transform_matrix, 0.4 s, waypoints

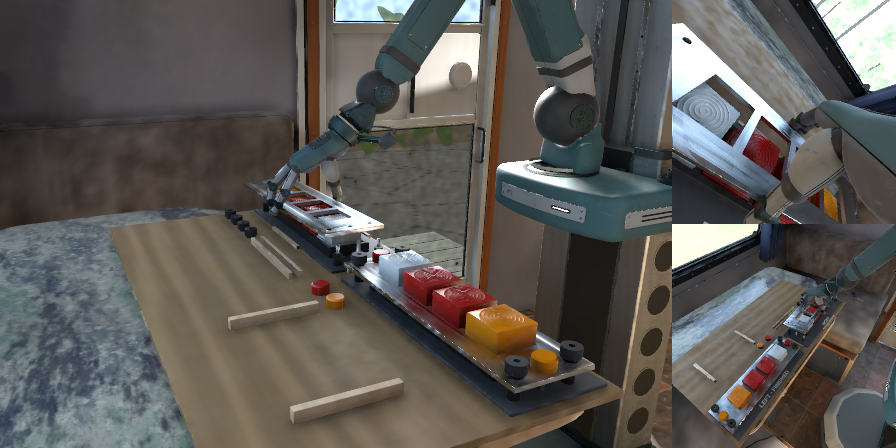R 536 -113 381, 5 -13 -99, 99 -9 6, 96, tips 14 -18 121, 21 109 123, 4 106 125. Base. Camera 941 862 681, -41 -86 -30, -90 43 0
matrix: 0.101 0.994 0.052 0.536 0.987 -0.093 -0.134 -0.113 -0.128 0.064 -0.990 0.381; gripper: 0.096; thumb: 0.014 -0.018 0.121; index: 0.021 0.109 0.123; middle: 0.004 0.106 0.125
base: 0.000 0.000 0.000

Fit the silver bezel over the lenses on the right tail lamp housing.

matrix: 0.107 0.994 0.029 0.532 0.988 -0.103 -0.115 -0.110 -0.111 0.041 -0.993 0.389; gripper: 0.093; thumb: 0.015 -0.007 0.125; index: 0.021 0.101 0.126; middle: 0.004 0.105 0.125
